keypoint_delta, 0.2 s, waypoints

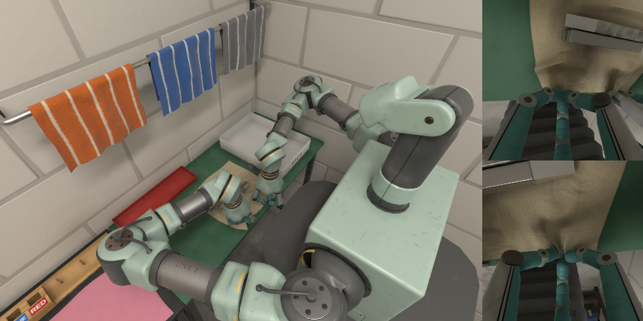R 79 792 555, 2 100 -3, 97 -2 23, 10, tips 0 -17 141, 11 6 139, -9 5 139. L -13 772 472, 19 97 17, -2 -17 99, 0, tips 0 7 143, 6 -3 143, -4 -2 143. Base. Camera 1625, -2 72 70, 100 3 0

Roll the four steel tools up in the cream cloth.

R500500500505500501494500499t500495502i504502502m496502502 L500500500500494532501505467t500477483i470517471m529517471 B500500500
